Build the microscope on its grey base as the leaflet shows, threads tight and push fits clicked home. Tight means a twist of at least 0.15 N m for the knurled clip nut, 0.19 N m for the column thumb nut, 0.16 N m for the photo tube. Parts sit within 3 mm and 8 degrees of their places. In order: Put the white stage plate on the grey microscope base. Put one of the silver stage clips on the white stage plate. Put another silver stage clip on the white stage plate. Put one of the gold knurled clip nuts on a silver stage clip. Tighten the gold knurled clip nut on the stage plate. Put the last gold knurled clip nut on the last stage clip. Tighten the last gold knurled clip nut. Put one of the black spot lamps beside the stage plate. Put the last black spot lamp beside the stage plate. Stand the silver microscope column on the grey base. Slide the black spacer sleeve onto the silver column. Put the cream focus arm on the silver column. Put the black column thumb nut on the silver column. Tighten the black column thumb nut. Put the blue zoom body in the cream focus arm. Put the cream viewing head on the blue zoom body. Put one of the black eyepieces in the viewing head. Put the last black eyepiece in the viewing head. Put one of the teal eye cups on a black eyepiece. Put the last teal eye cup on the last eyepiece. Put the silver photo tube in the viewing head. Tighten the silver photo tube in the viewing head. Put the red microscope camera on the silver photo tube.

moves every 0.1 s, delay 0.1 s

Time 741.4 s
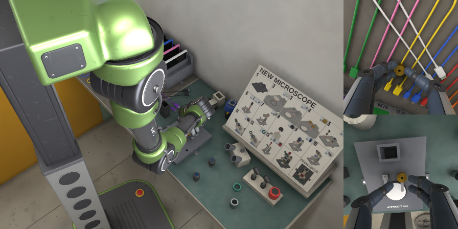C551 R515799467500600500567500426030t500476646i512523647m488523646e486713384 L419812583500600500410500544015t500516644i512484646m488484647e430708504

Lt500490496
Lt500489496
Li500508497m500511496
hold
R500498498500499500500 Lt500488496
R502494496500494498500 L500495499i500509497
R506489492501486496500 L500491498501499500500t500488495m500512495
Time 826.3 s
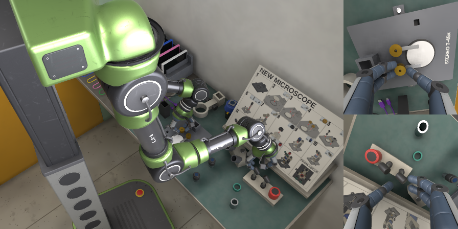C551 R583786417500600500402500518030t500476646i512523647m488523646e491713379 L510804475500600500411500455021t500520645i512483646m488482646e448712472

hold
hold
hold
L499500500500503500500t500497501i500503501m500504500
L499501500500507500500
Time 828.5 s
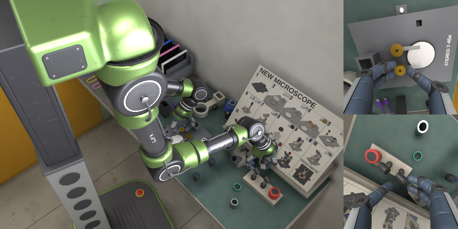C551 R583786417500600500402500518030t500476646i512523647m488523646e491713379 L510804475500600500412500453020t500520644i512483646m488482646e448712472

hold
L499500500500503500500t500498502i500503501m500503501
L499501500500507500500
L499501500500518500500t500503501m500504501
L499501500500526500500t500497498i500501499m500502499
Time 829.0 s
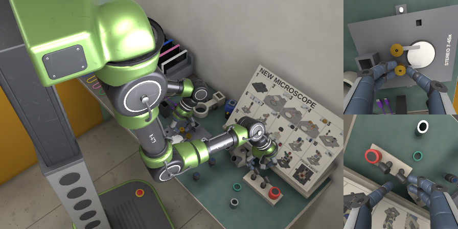C551 R583786417500600500402500518030t500476646i512523647m488523646e491713379 L510805475500600500410500457019t500519646i512484647m488483647e449712472

L499500500500522500500t500490495i500506497m500505497
Lt500485494i500510496m500509496
Lt500490497i500507497m500507497
hold
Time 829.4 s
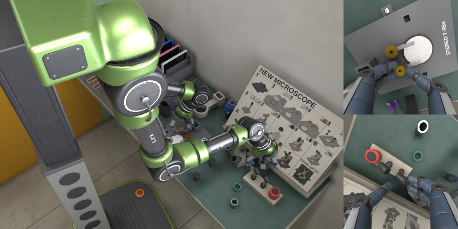C551 R583786417500600500402500518030t500476646i512523647m488523646e491713379 L510805475500600500402500478015t500517644i512486646m488485646e449712472

L500499500500501500500m500508498
Li500506498
hold
hold
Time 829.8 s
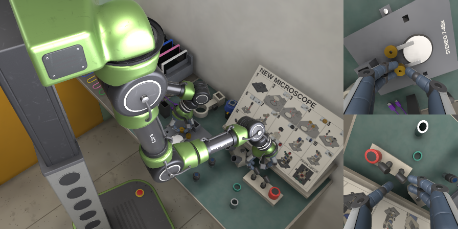C551 R583786417500600500402500518030t500476646i512523647m488523646e491713379 L510805475500600500402500479014t500517644i512486645m488485646e450712472

L499497500500497500500t500495499i500503499m500503499
L499496499500492500500t500499500i500500499m500500499
L499497499500481499500t500501500i500498500m500498500
L499498499500472499500t500503500i500497500m500498500
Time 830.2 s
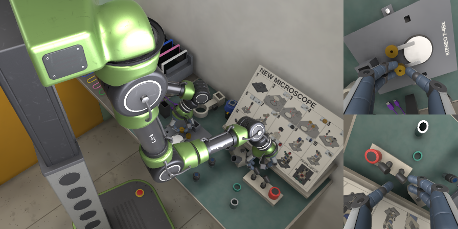C551 R583786417500600500402500518030t500476646i512523647m488523646e491713379 L510804475500600500403500474017t500518645i512486645m488484646e449712472

L499500499500476500500m500498500
L499500500
Lt500499500
hold
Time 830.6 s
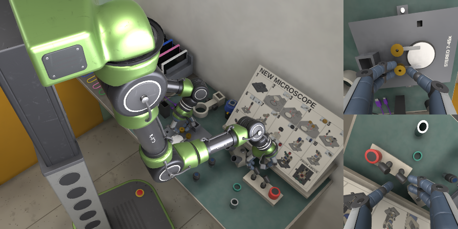C551 R583786417500600500402500518030t500476646i512523647m488523646e491713379 L510804475500600500413500451021t500521645i512483646m488482646e448712472

Lt500499500i500498500m500498500
Lt500501500i500497500
L499500500500501500500t500496500i500503501m500504500
L499501500500504500500i500503501m500504500
L499501500500512500500m500504500
L499501500500523499500t500498499i500501499m500501499
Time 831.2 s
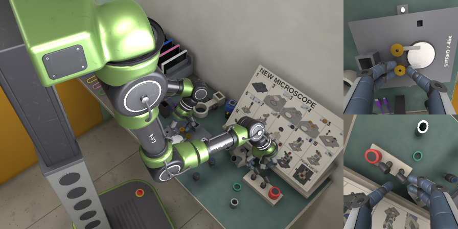C551 R583786417500600500402500518030t500476646i512523647m488523646e491713379 L510804475500600500411500454018t500518645i512483647m488483647e448712472

L499501500500525499500t500491497i500506498m500506498
L499500500500518500500t500485494i500511496m500510496
Lt500487495i500509497
Lt500486494i500509496m500510496
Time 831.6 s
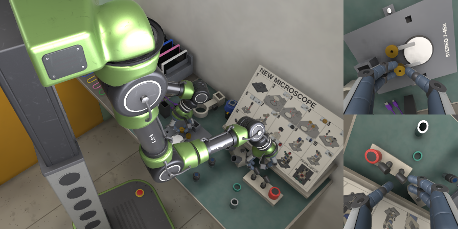C551 R583786417500600500402500518030t500476646i512523647m488523646e491713379 L510805475500600500403500475015t500517645i512486646m488484646e449712472

Lt500488495i500507497m500509497
hold
Lt500491497i500505498m500507498
L500498500500497500500t500497499i500502499m500502499
L500497500500492500500t500501500i500499500m500499500
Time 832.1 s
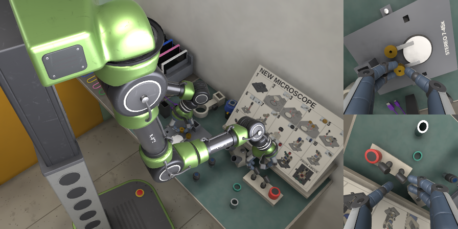C551 R583786417500600500402500518030t500476646i512523647m488523646e491713379 L510805475500600500403500477015t500517645i512485646m488484646e449712472

L500497500500481500500t500502500i500498500m500498500
L500498499500472499500t500502500i500497500m500497500
L499499499500476500500i500498500
Lm500499500
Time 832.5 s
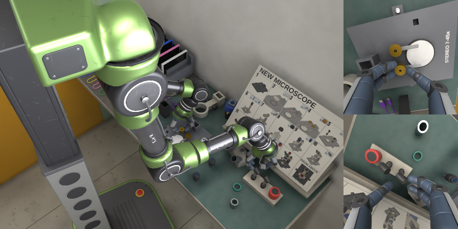C551 R583786417500600500402500518030t500476646i512523647m488523646e491713379 L510804475500600500410500456020t500520645i512483646m488482646e448712472

Li500499500
Lt500501500i500498500m500499500
Lt500502500i500497500
Li500497501
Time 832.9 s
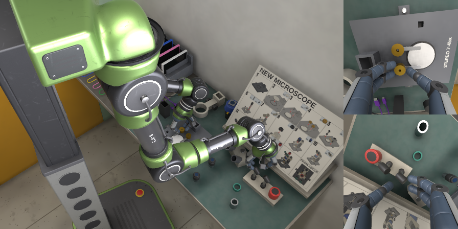C551 R583786417500600500402500518030t500476646i512523647m488523646e491713379 L510804475500600500414500450022t500520645i512481646m488481646e448712472

L499500500500501499500t500496501i500503501m500504501
L499501500500504499500t500496501m500504501
L499502500500513500500t500496500i500505500m500504500
L499501500500526500500t500497499i500502499
L499500500500529500500t500491496i500506497m500507497
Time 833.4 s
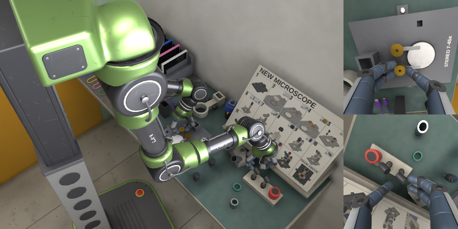C551 R583786417500600500402500518030t500476646i512523647m488523646e491713379 L510805475500600500411500454019t500518646i512483647m488483647e448712472

L499500500500521500500t500485494i500510496m500511496
Lt500484493i500511496m500512495
Lt500484493m500513495
hold
